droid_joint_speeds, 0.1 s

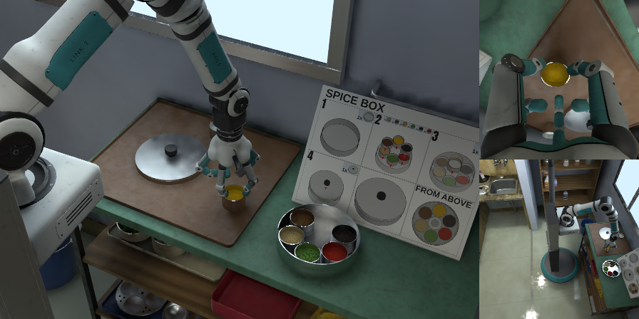R joints 23 50 106 0 23 -99, 514 -195 77, 0 0 -100, 26 97 0, 56, tips 0 -47 147, 33 -11 146, 16 22 108, -20 28 147, -26 -8 108. Torso joints 861. Base. Camera -487 -674 1101, 69 31 -65, 41 -91 0

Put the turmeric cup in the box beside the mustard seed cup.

[0.00, 0.16, -0.07, 0.00, -0.08, 0.00, 0.64, 0.000, 0.000, 0.000, 0.000, 0.000, 0.000, 0.000, 0.000, 0.000, 0.000, 0.000, 0.000, 0.000, 0.000, 0.000, 0.000, 0.000, 0.000, 0.00]
